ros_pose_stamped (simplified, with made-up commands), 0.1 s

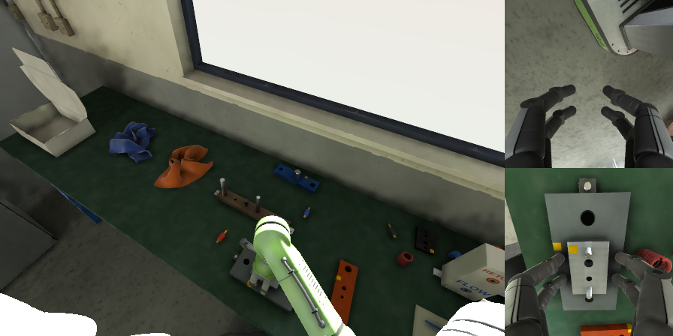R 325 -45 892, -1 -1 -100, 87 -49 0, 75, tips 19 -43 147, 18 47 146, -18 45 146, -18 -44 146. L -23 365 574, -31 -1 -95, -60 -78 20, 39, tips 18 28 147, 18 -28 146, -18 -28 146, -18 28 147. Base. Head 0 50. Camera 108 1 1647, 64 0 -77, 0 -100 0
right_pose: {position: {x: 0.3248, y: -0.0448, z: 0.8917}, orientation: {x: 0.864, y: 0.503, z: -0.005, w: 0.000}}
right_gripper: {position: 0.0747}
right_thumb: {thumb_x: 0.0186, thumb_y: -0.0434, thumb_z: 0.1468}
right_index: {index_x: 0.0184, index_y: 0.0472, index_z: 0.1464}
right_middle: {middle_x: -0.0184, middle_y: 0.0451, middle_z: 0.1462}
right_ring: {ring_x: -0.0184, ring_y: -0.0443, ring_z: 0.1465}
left_pose: {position: {x: -0.0228, y: 0.3651, z: 0.5739}, orientation: {x: 0.931, y: -0.330, z: -0.146, w: 0.055}}
left_gripper: {position: 0.0394}
left_thumb: {thumb_x: 0.0184, thumb_y: 0.0278, thumb_z: 0.1468}
left_index: {index_x: 0.0184, index_y: -0.0275, index_z: 0.1463}
left_middle: {middle_x: -0.0184, middle_y: -0.0275, middle_z: 0.1463}
left_ring: {ring_x: -0.0184, ring_y: 0.0281, ring_z: 0.1466}
base: {forward: 0.0000, left: 0.0000, turn_left: 0.000}
head: {pan: 0.002, tilt: 0.872}

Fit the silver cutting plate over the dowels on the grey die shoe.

right_pose: {position: {x: 0.3324, y: -0.0554, z: 0.9160}, orientation: {x: 0.875, y: 0.484, z: 0.006, w: 0.004}}
right_gripper: {position: 0.0730}
right_thumb: {thumb_x: 0.0186, thumb_y: -0.0439, thumb_z: 0.1463}
right_index: {index_x: 0.0184, index_y: 0.0446, index_z: 0.1464}
right_middle: {middle_x: -0.0184, middle_y: 0.0432, middle_z: 0.1462}
right_ring: {ring_x: -0.0184, ring_y: -0.0434, ring_z: 0.1465}
left_pose: {position: {x: -0.0229, y: 0.3651, z: 0.5741}, orientation: {x: 0.931, y: -0.330, z: -0.146, w: 0.055}}
left_gripper: {position: 0.0399}
left_thumb: {thumb_x: 0.0184, thumb_y: 0.0280, thumb_z: 0.1469}
left_index: {index_x: 0.0184, index_y: -0.0278, index_z: 0.1467}
left_middle: {middle_x: -0.0184, middle_y: -0.0278, middle_z: 0.1467}
left_ring: {ring_x: -0.0184, ring_y: 0.0282, ring_z: 0.1462}
